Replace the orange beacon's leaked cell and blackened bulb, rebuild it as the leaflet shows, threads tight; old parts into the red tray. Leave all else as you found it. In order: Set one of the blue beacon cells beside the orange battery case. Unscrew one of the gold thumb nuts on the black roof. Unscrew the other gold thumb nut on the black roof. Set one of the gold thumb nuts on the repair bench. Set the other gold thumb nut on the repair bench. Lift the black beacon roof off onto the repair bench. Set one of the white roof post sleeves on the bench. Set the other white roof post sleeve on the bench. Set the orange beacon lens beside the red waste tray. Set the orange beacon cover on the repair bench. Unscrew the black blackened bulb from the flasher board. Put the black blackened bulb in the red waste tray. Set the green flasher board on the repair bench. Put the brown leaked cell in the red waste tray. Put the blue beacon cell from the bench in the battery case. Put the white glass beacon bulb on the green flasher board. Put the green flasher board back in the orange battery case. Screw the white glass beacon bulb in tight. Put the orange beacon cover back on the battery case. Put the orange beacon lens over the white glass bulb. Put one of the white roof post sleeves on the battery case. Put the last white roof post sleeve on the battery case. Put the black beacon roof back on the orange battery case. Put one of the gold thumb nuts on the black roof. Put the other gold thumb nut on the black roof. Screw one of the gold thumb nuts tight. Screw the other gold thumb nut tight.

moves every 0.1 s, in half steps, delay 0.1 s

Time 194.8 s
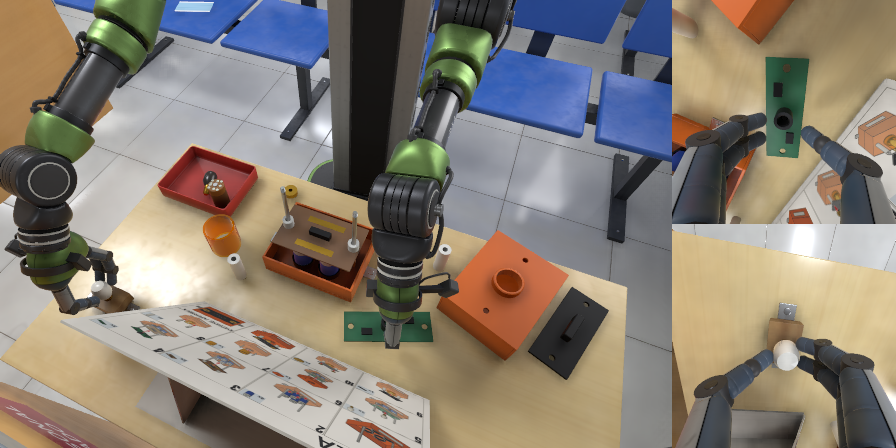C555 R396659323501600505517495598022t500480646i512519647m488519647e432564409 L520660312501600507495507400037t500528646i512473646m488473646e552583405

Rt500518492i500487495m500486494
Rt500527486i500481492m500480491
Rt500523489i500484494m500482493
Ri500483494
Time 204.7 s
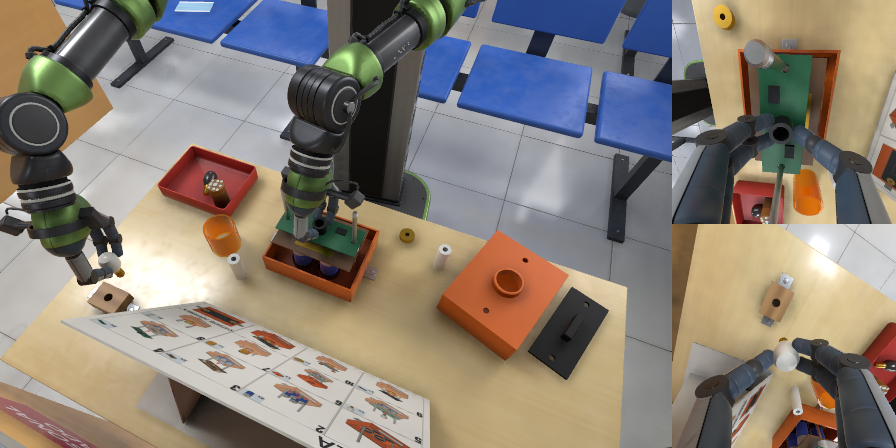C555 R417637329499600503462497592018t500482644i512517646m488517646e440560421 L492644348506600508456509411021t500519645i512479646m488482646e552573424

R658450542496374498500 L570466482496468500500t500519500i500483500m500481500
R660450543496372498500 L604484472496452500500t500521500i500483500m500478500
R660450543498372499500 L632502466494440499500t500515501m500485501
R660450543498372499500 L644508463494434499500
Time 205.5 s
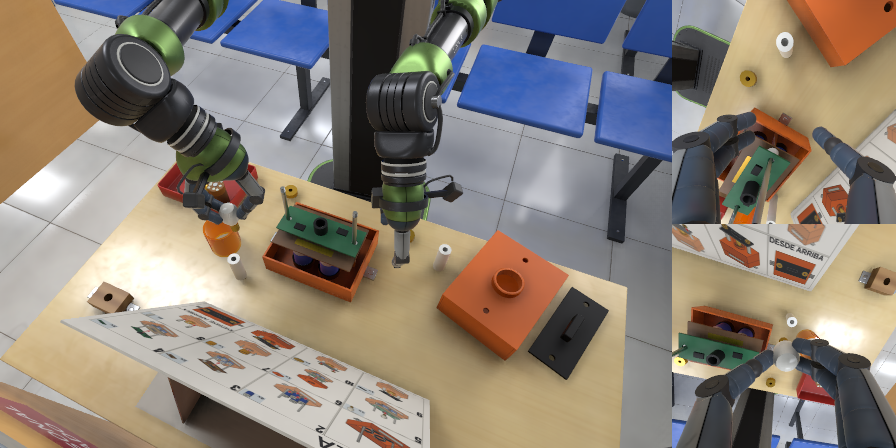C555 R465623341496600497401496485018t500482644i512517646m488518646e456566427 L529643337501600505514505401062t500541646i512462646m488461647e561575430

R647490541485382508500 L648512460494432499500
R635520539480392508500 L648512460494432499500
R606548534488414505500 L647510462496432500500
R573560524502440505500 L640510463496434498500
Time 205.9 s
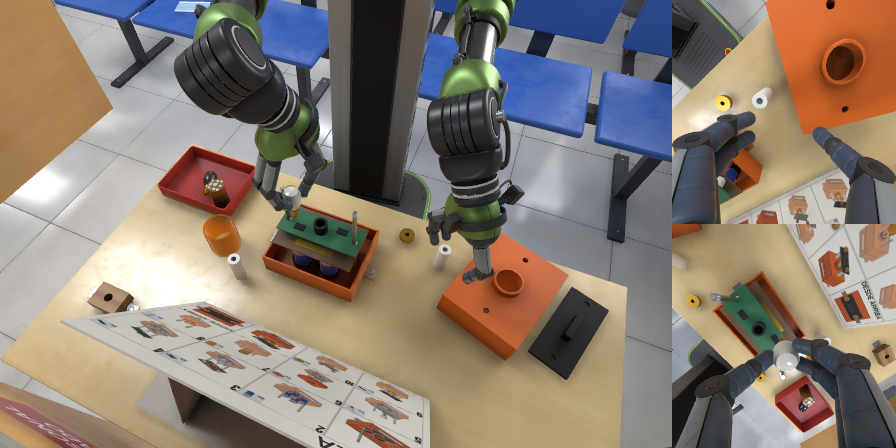C555 R487624347497599486428488432018t500482644i512517646m488518646e464566429 L553645330499600502550502414062t500541646i512461647m488461647e563575428

R539550511515466505500 L619514468496444498500
R518532505521484504500 L593518475498456499500
L557514484498472499500
R499502502509500500500
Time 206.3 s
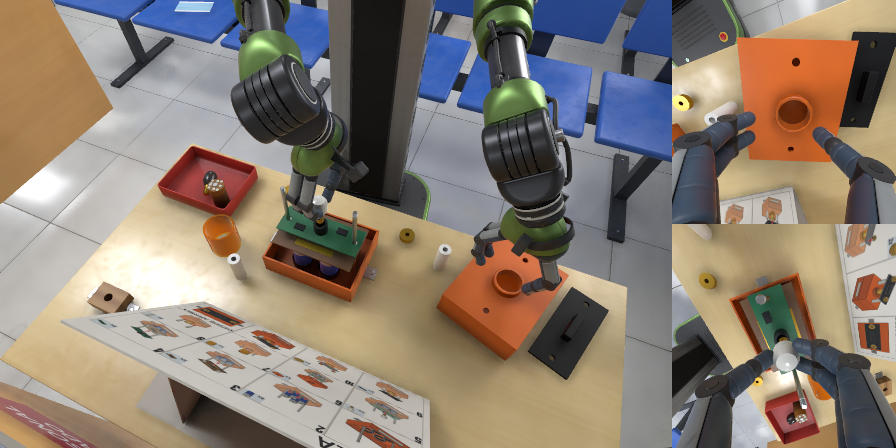C555 R492631348496600494440493421018t500482644i512517646m488518646e468563423 L570648326498600501573502431062t500541646i512461647m488461647e564574422

R498498504 L509500500
hold
hold
L499498502
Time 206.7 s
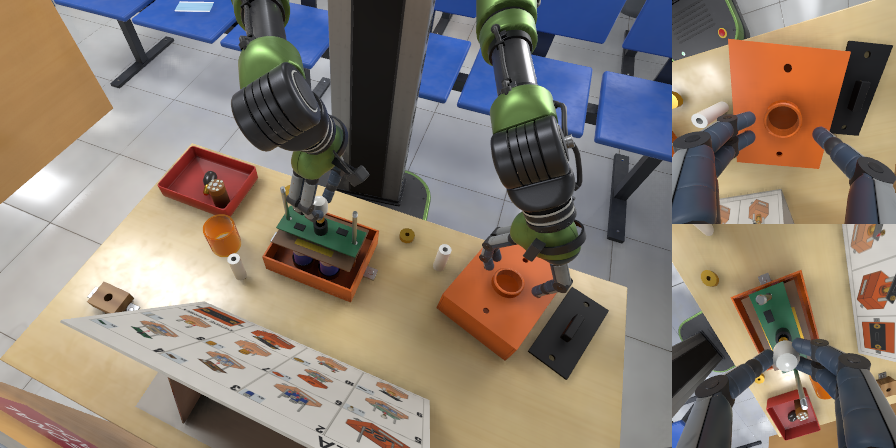C555 R492631349496600495439494421018t500482644i512517646m488518646e468562422 L571648326499600501573501432062t500541646i512461647m488461647e564574422

hold
hold
R497500501 L497498501
R495500502
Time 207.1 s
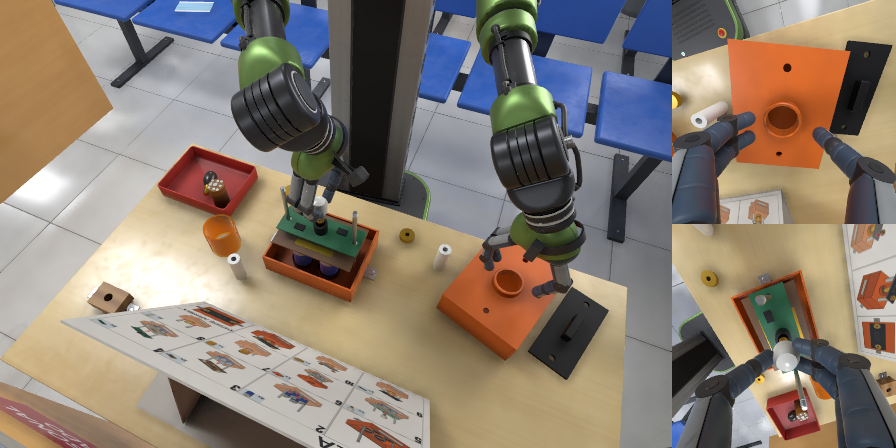C555 R492631348496600495439494421018t500482644i512517646m488518646e468562422 L571648325499600501573501432062t500541646i512461647m488461647e564574422

hold
hold
hold
hold
R500500504498500499500
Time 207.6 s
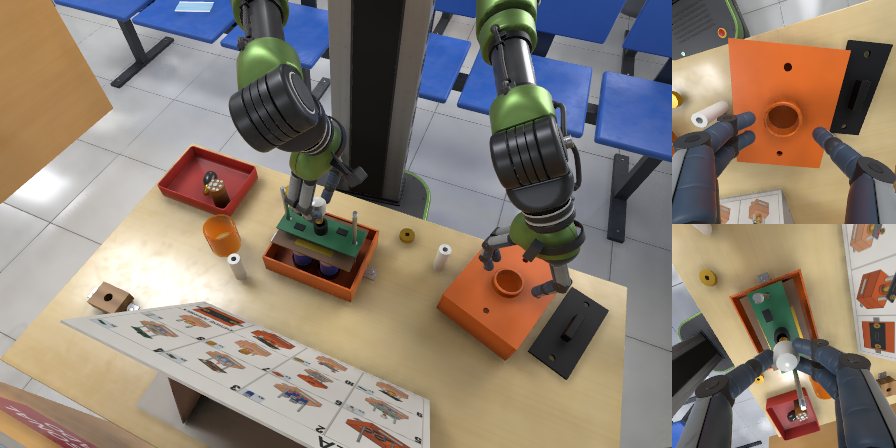C555 R492631348496600495439494421018t500482644i512517646m488518646e468562422 L570648325499600501573501432062t500541646i512461647m488461647e564574421

R499500506496500498500
R499502506495500497500
R497506505
R498510504
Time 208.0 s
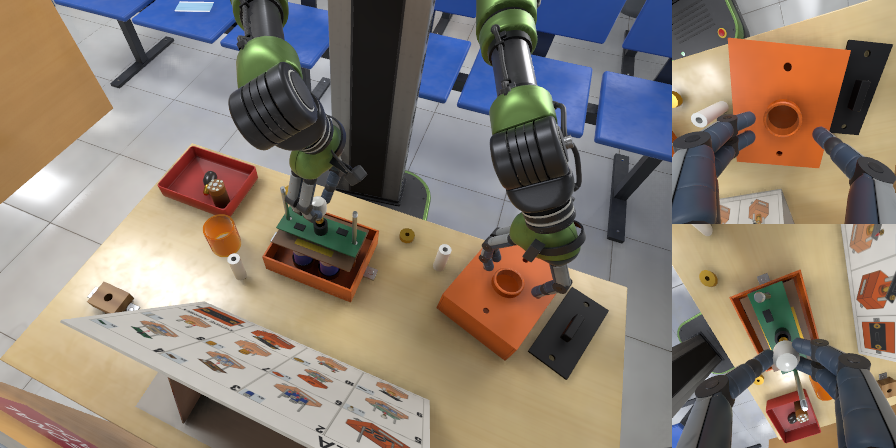C555 R492632349497600493439493421018t500482644i512517646m488518646e467563423 L570648325499600501573501432062t500541646i512461647m488461647e564574421

R498514504
R499514502
R499514502
R499514502
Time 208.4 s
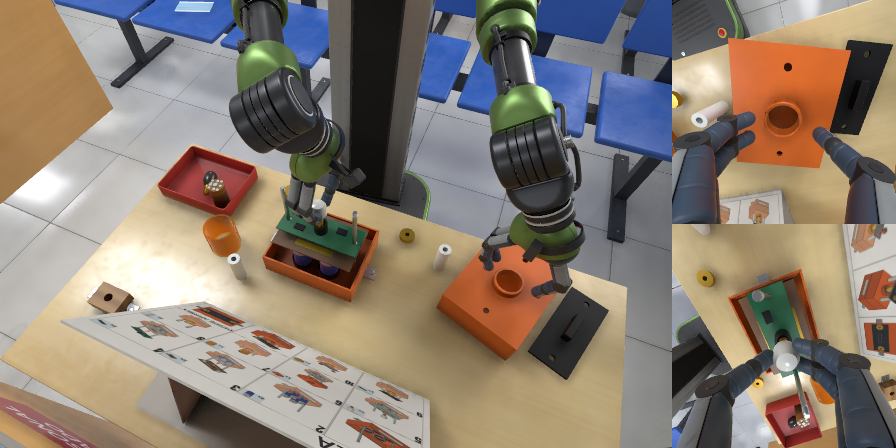C555 R492634349497600493439493421018t500482644i512517646m488518646e467563423 L570648325499600501573501432062t500541646i512461647m488461647e564574421

R498512504498500499500
hold
hold
R499498502
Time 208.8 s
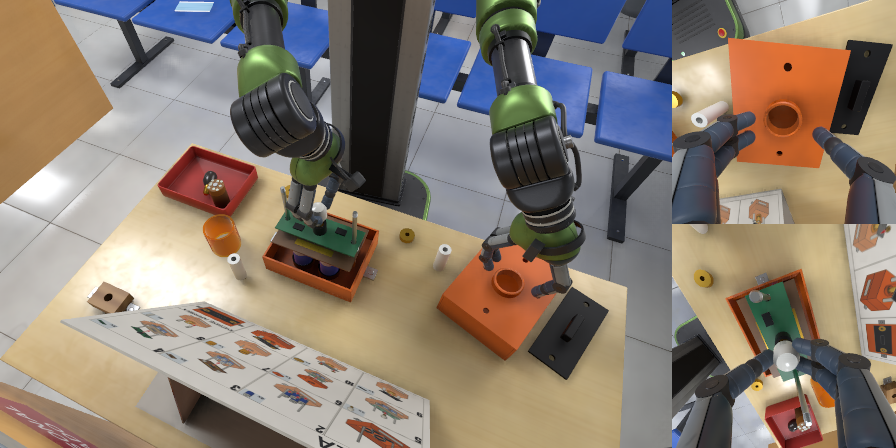C555 R492635349498600492439493421018t500483644i512517646m488518646e467563423 L570648325499600501573501432062t500541646i512461647m488461647e564574421

hold
hold
hold
hold
hold
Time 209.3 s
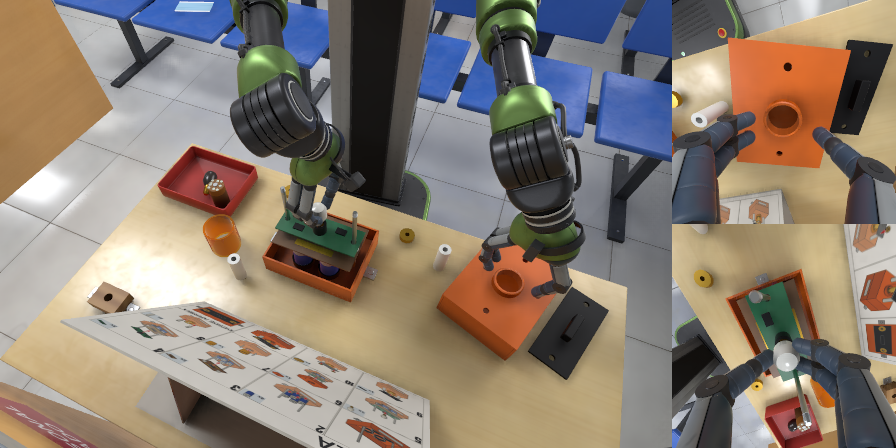C555 R492635349498600493439493421018t500483644i512517646m488518646e467563423 L570648325499600501573501432062t500541646i512461647m488461647e564574421

R500500504501546498500 L500520504
R502500505501592498500 L500540504
R503500504499630497500 L500542504
R503500504499644497500 L498528504
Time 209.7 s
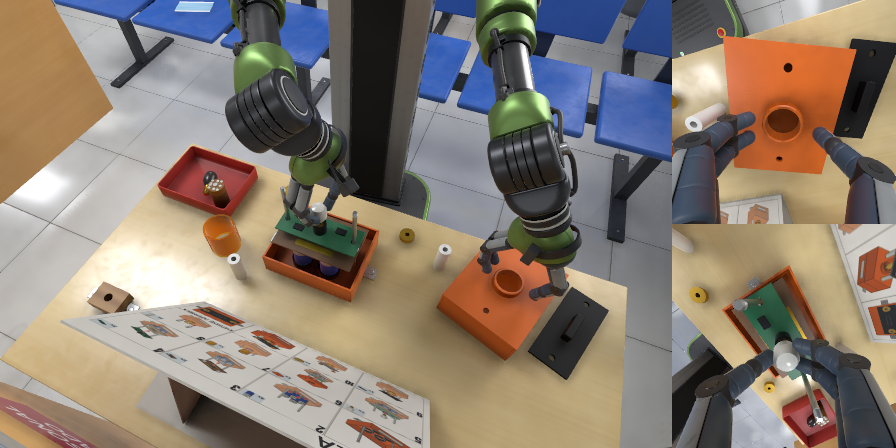C555 R492635349495600494410493458018t500483644i512517646m488518646e466566428 L571653326499600501573502432062t500541646i512461647m488461647e564573420

R501500503499648497500
R501500503499650497500 L499502502
R502500501499650497500
R500500500498650499500
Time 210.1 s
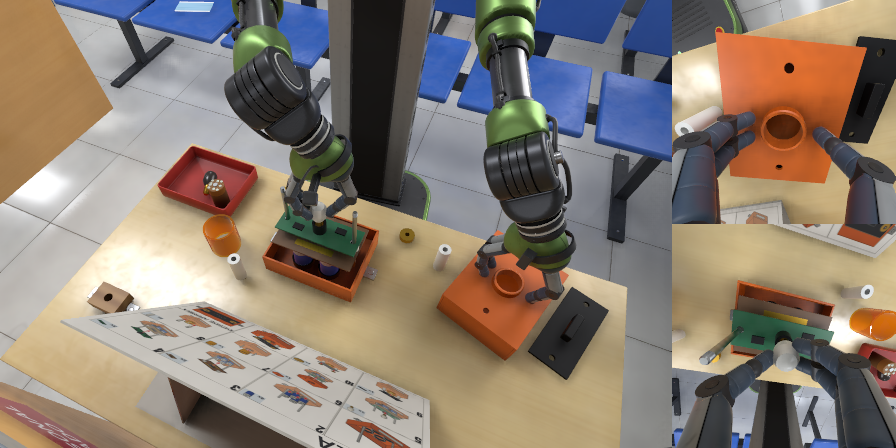C555 R492635349492600500405493529018t500483644i512517646m488518646e464570439 L571654326499600501573501432062t500541646i512461647m488461647e564573420

R500500500498648499500
R498500499498640499500
R500500500496604500500
R501500498496560500500
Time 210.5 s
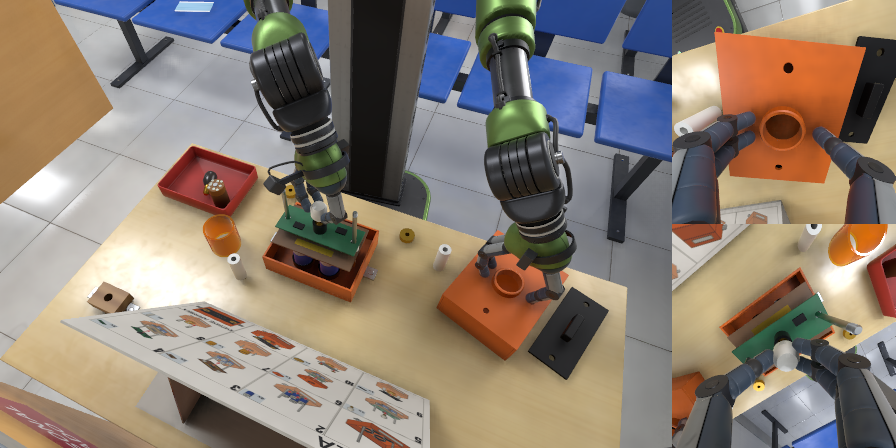C555 R492635348495600505456493589018t500483644i512517646m488518646e465572445 L571654326499600501573501432062t500541646i512461647m488461647e564573420

hold
hold
hold
hold
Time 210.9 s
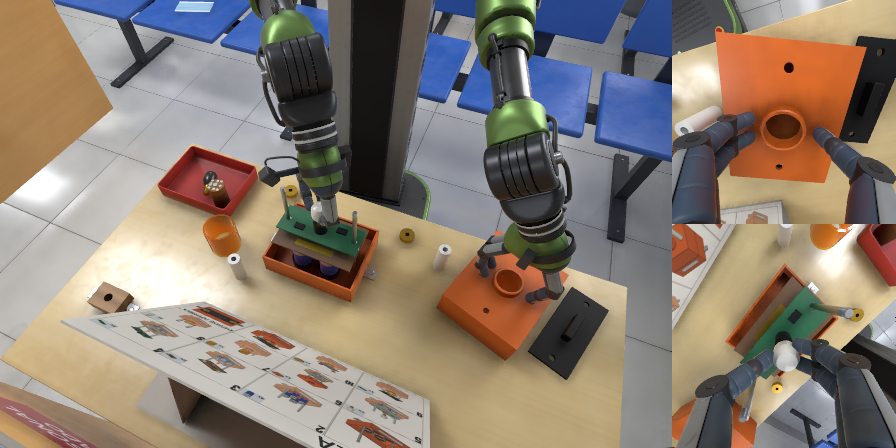C555 R492635348495600504461494592018t500483644i512517646m488518646e465572445 L571654326499600501573501432062t500541646i512461647m488461647e564573420

hold
hold
L500498504
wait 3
R498498504502500496500t500516494i500488496m500486495
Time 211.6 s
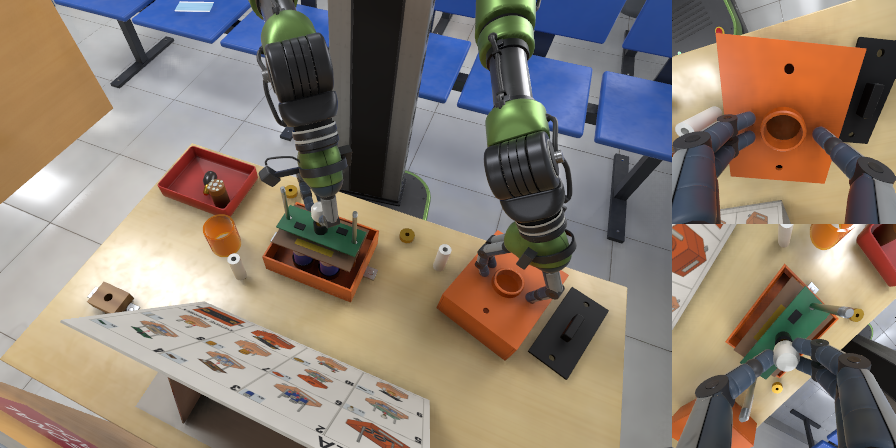C555 R492635348495600504461494592018t500483644i512517646m488518646e465572445 L571654326499600501573501432062t500541646i512461647m488461647e564573420

R496496504501500494500t500506498i500495499m500495499
R496494503501496494500t500499500i500501500m500501500
R496496503500486496500t500498500i500502500m500502500
R498496504501450498500t500497500i500503500m500503500
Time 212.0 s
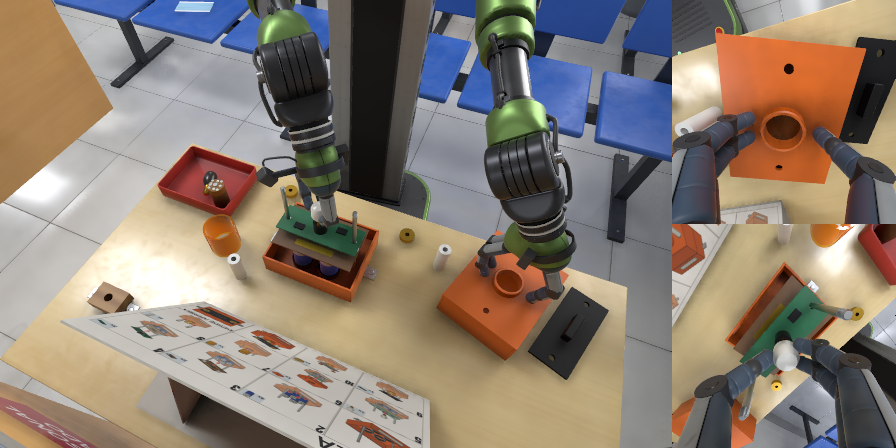C555 R492635348498600505459494591022t500480645i512519646m488520646e465572445 L571654326499600501573501432062t500541646i512461647m488461647e564573420

R500498504500410500500t500497500i500504500m500504500
R500498504500376500500t500492500i500507500m500508500
R501498503499358497500i500507500m500506500
R502498501499350497500
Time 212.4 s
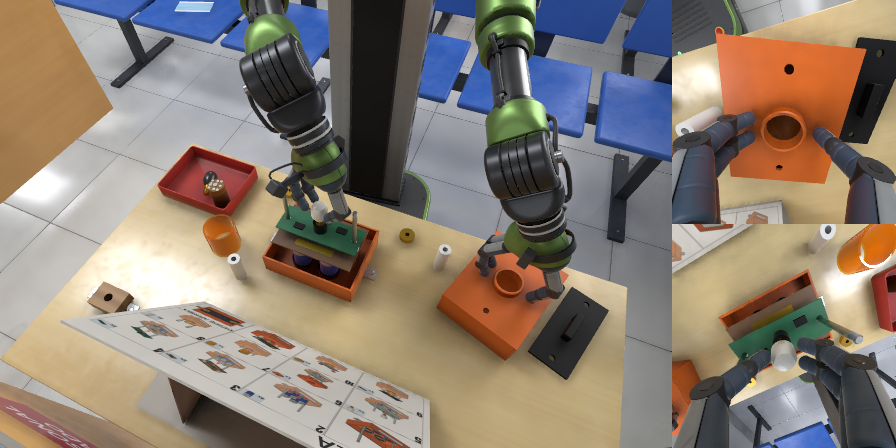C555 R492635349494600503411493545036t500473645i512526646m488527646e464571441 L571654326499600501573501432062t500541646i512461647m488461647e564573420

R502498501499346497500m500502500
R501498503499344497500
R501496503501344498500
R500496504501344498500t500499500
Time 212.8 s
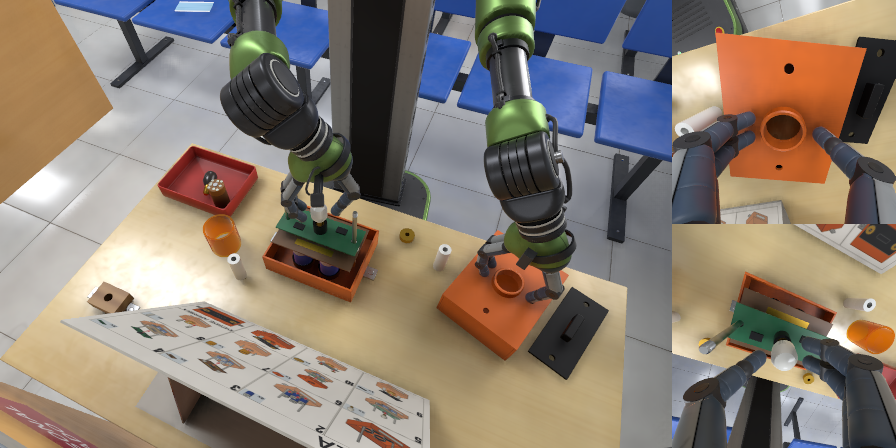C555 R492635349494600497408493461039t500472645i512528646m488528646e465567430 L571654326499600501573501432062t500541646i512461647m488461647e564573420

R500496504503348499500
R499496506503384499500
R502496505503432499500
R500498504
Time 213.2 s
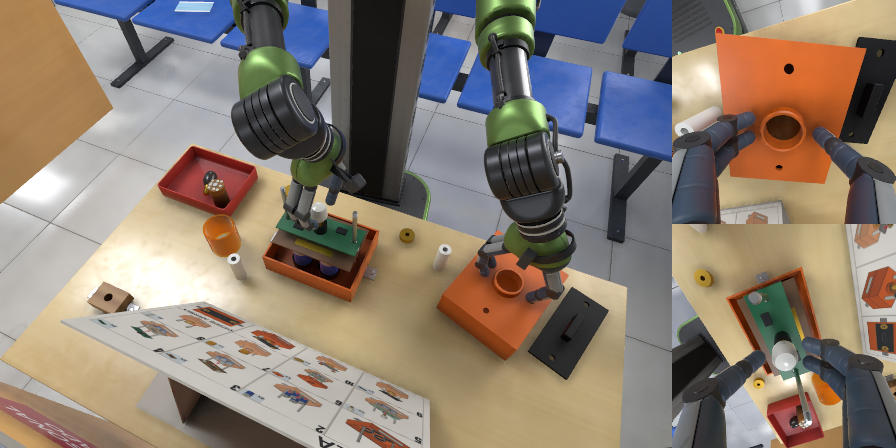C555 R492635349498600495447494416039t500471645i512528646m488528646e468562421 L571654326499600501573501432062t500541646i512461647m488461647e564573420

R498498504502492501500
hold
hold
Rt500505500i500494500m500494500
Rt500511500i500489500m500489500
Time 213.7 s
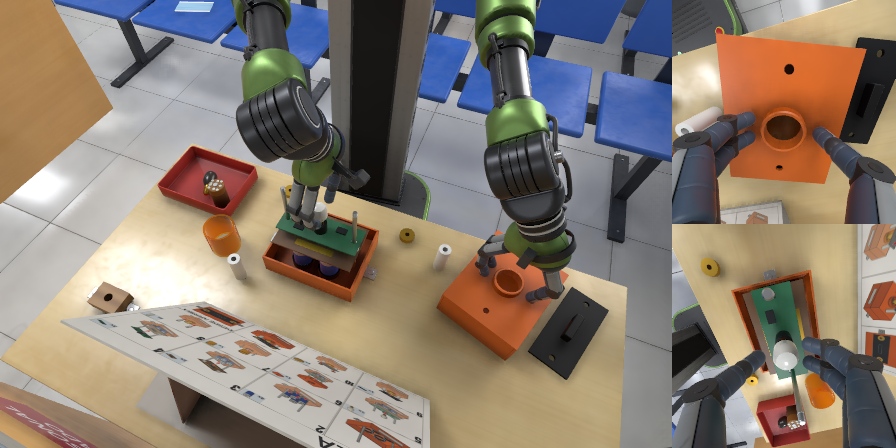C555 R492635349497600495448495415039t500471645i512528646m488528646e468561420 L571654326499600501573501432062t500541646i512461647m488461647e564573420

hold
R499500502500502500500t500509498i500493498m500493498
R499500502500504500500t500499500i500498500m500497500
R499500502500514500500t500508497i500494498m500493498
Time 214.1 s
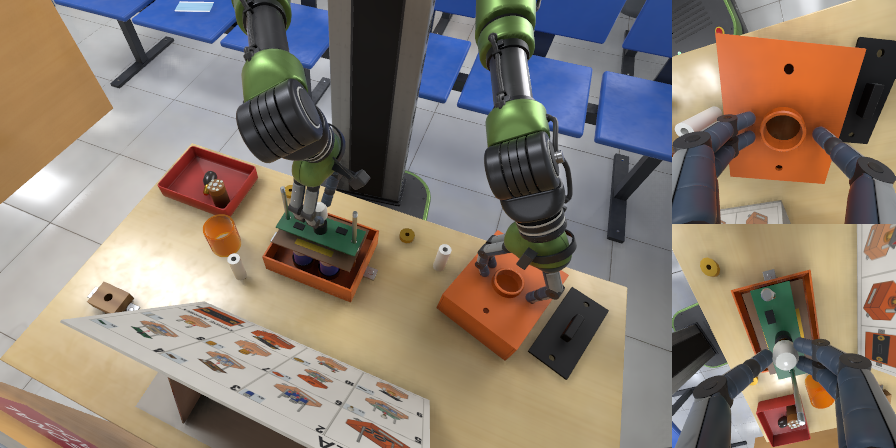C555 R492635349497600496447495415021t500480645i512518646m488519646e468561420 L571654326499600501573501432062t500541646i512461647m488461647e564573420

R499500502499554502500t500519492i500485495m500484494
R499500502499598502500t500531484i500477490m500476489
R499500502500632500500t500530484i500476490m500475489
R499500502498648499500t500528486i500477490m500476490
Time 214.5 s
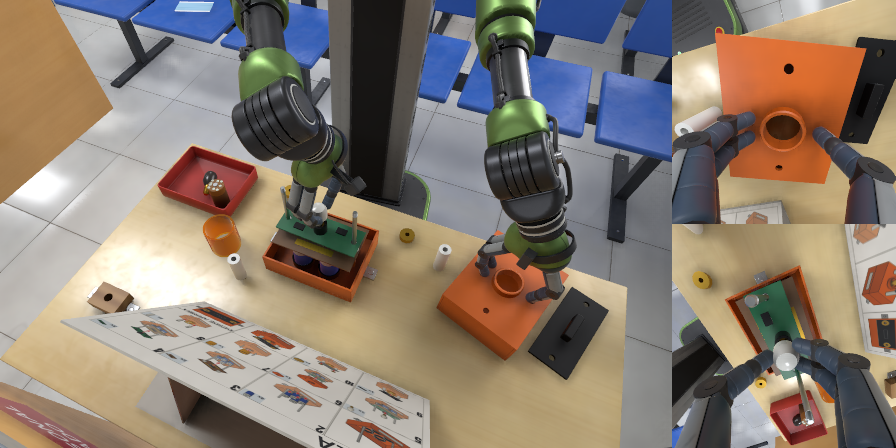C555 R492635348494600497417493444017t500483643i512517646m488518646e466564425 L571654326499600501573501432062t500541646i512461647m488461647e564573420

R501500503499654497500t500526487
R501500503499656497500i500478490m500477490
R499500502499656497500t500525488i500478491
R499500502498654499500i500479491
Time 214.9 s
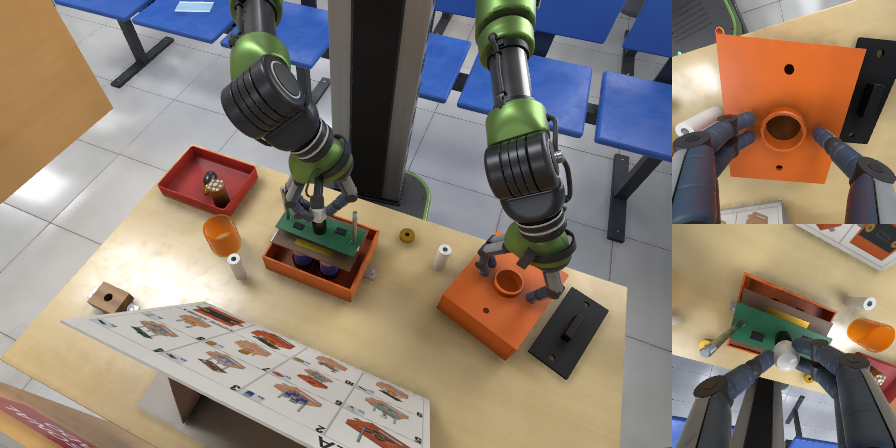C555 R492635348493600502402493516017t500483643i512517646m488517646e464570437 L571654326499600501573501432062t500541646i512461647m488461647e564573420

R499500502498650499500m500478490
R499500502496642500500
R500498500496606500500
R500498500496562500500
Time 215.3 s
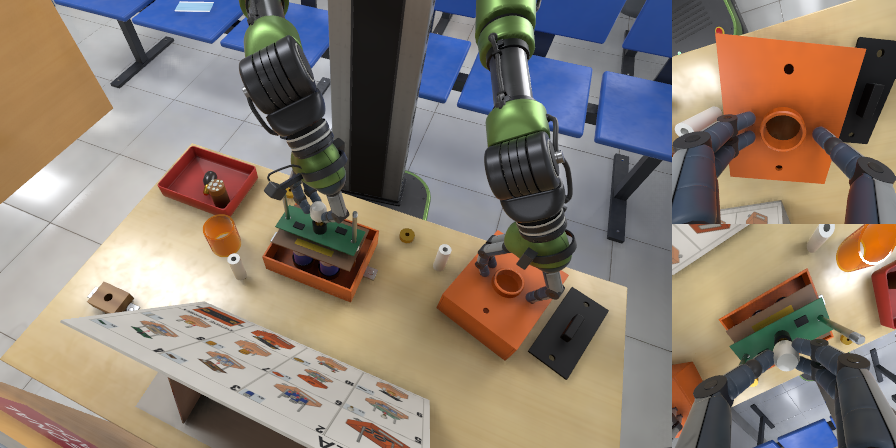C555 R492635348497600506445493583017t500483643i512517646m488517646e465572444 L571654326499600501573501432062t500541646i512461647m488461647e564573420

hold
hold
hold
hold
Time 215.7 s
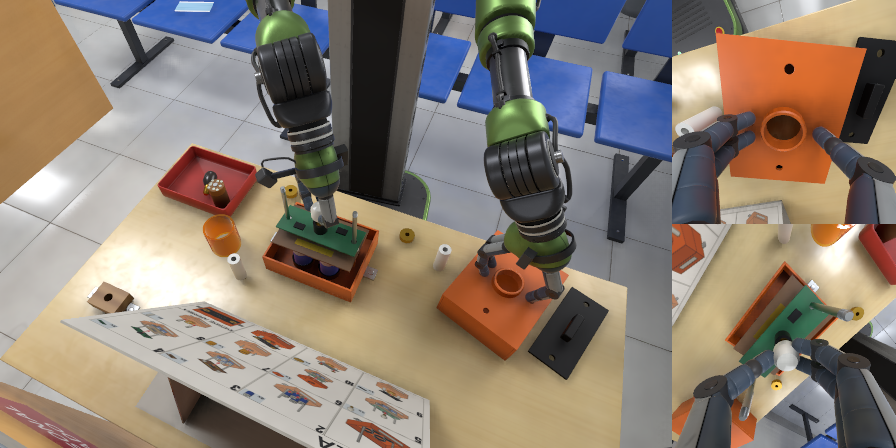C555 R492635348498600505461494592017t500483643i512517646m488518646e465572445 L571654326499600501573501432062t500541646i512461647m488461647e564573420

Rt500515494i500487495m500486495
Rt500503499i500498499m500497499
R498498504500496500500t500499500i500501500m500501500
R498498504500486500500t500498500i500502500m500502500
R500498504500450500500t500497500i500503500m500503500
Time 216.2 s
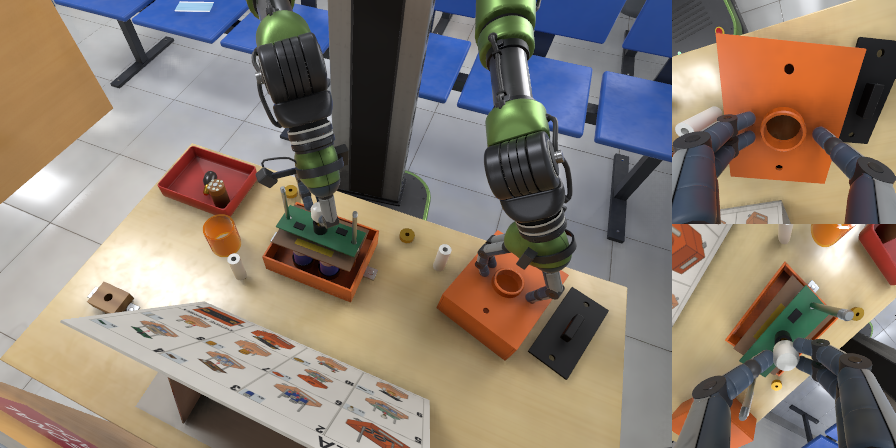C555 R492635348498600505457494590022t500480644i512519646m488520646e465572445 L571654326499600501573501432062t500541646i512461647m488461647e564573420

R500498504500410500500t500494500i500507500m500507500
R501498503500376500500t500491501i500508500m500509500
R502498501501358498500m500507500
R502498501499350497500t500496501m500503500
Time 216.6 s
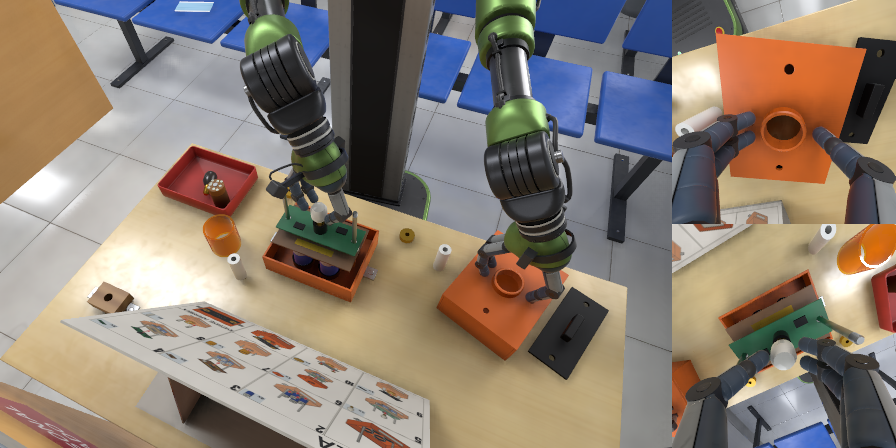C555 R492636349493600503411493545038t500472645i512527646m488528646e464571441 L571654326499600501573501432062t500541646i512461647m488461647e564573420

R502498501499346497500t500499501i500502501
R501498503499344497500
R503496504502344496500
R500496504503344499500
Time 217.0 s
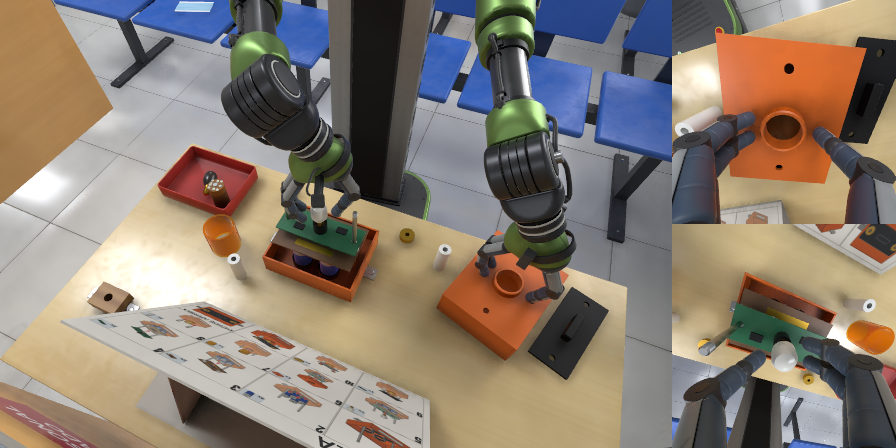C555 R492636348494600497404493471040t500471645i512528647m488528646e465567430 L571654326499600501573501432062t500541646i512461647m488461647e564573420

R499496506503348499500
R499496506503384499500
R499496506503432499500
hold
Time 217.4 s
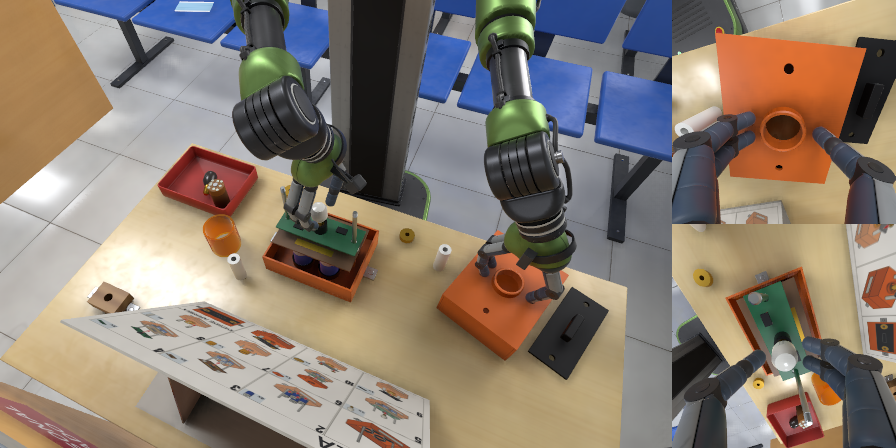C555 R492635349497600495447494416039t500471645i512528647m488528646e468562421 L571654326499600501573501432062t500541646i512461647m488461647e564573420

hold
R499498502
hold
R499500502500500500500t500507500i500493500m500494500
R499500502t500505500i500497500m500498500
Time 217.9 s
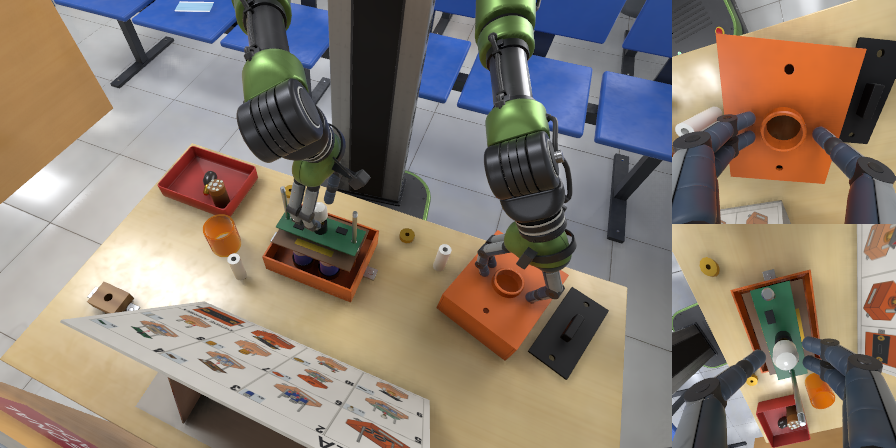C555 R492635349497600495448494415039t500471645i512528647m488528646e468561420 L571654326499600501573501432062t500541646i512461647m488461647e564573420

Rt500514496i500488497m500489498
R499498502500502500500t500504500i500495500m500496500
Rt500504500i500495500m500496500
R499498502500506500500t500501500i500499500m500499500
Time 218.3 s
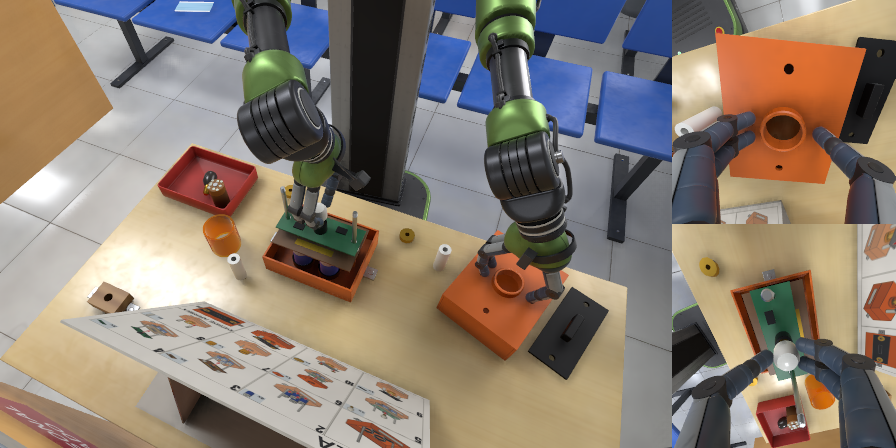C555 R492635349497600495448495415023t500480645i512520646m488521646e468561420 L571654326499600501573501432062t500541646i512461647m488461647e564573420

R499500502500524500500t500517492i500487495m500486495
R499502502500566500500t500530483i500476489m500476490
R499500502500610500500t500531481i500474488m500474488
R499500502500638500500t500530483i500474488m500472488
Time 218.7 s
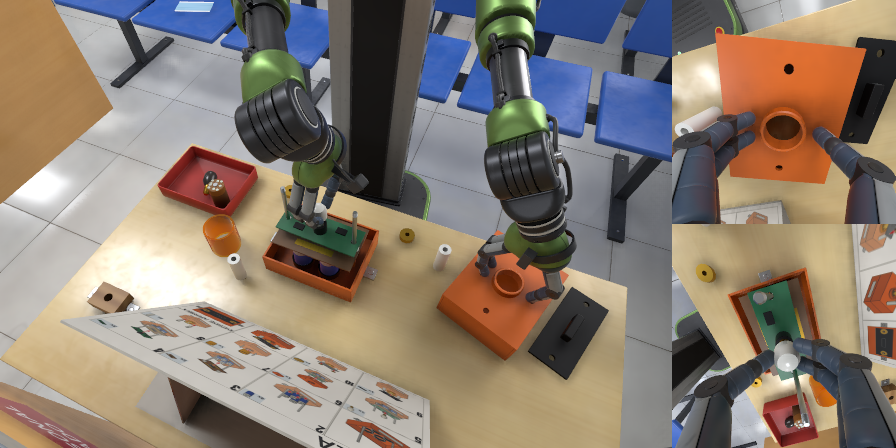C555 R492636348496600496432494427017t500484643i512518645m488519645e467563423 L571654326499600501573501432062t500541646i512461647m488461647e564573420

R499498502500650500500t500530483i500472487m500471487
R501498503498654499500t500531482m500470486
R499500502498656499500
R499500502498656499500
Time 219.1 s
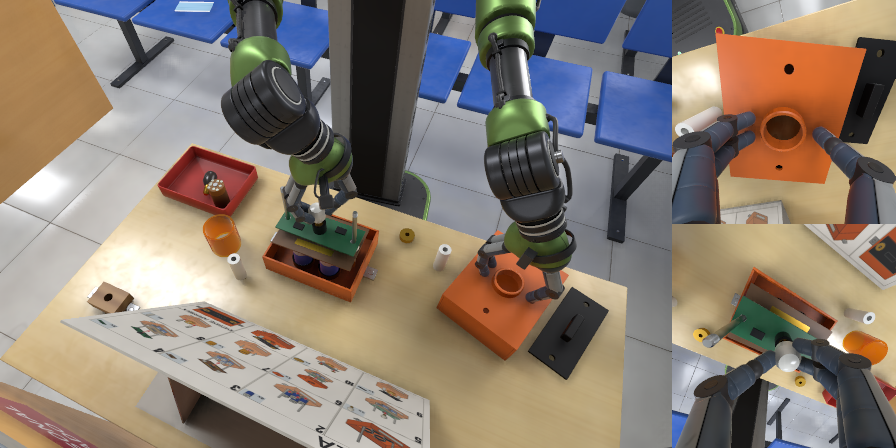C555 R492636348493600501401493511016t500485642i512517645m488519645e464569434 L571654326499600501573501432062t500541646i512461647m488461647e564573420

R499500502496654498500
R499500502496650498500
R499500502496636498500
R500498500496594498500
